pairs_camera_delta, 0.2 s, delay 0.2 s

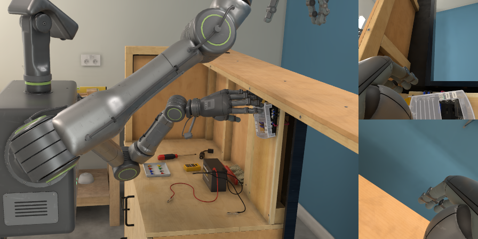R 301 -269 1180, -4 97 25, 98 -1 19, 114, tips 18 -13 147, 25 124 148, 5 125 149, -15 125 145, -33 123 122. L 234 -18 1524, 90 15 40, -42 26 87, 114, tips 18 13 147, 25 -124 148, 4 -125 149, -15 -125 145, -33 -123 122. Camera 759, 3 -97 -25

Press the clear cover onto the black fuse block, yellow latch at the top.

R: position x=+0 y=+0 z=+0 | L: position x=+1 y=-6 z=-3 rotation rx=-18.8 ry=-4.8 rz=-3.4 thumb thumb_x=+0 thumb_y=+0 thumb_z=+0 index index_x=+0 index_y=+0 index_z=+0 middle middle_x=+0 middle_y=+0 middle_z=+0 ring ring_x=+0 ring_y=+0 ring_z=+0 little little_x=+0 little_y=+0 little_z=+0
